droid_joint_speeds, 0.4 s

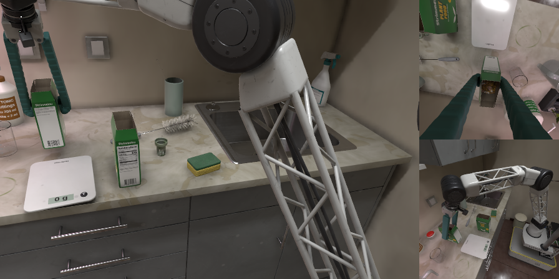R joints -47 27 65 -17 71 45, 824 656 1070, 41 4 -91, -9 100 0, 66. Torso joints 178. Camera -115 461 1471, 81 -30 -50, -31 -95 8

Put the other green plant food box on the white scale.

[-0.02, -0.04, 0.05, -0.01, 0.00, 0.02, 0.69, 0.000]
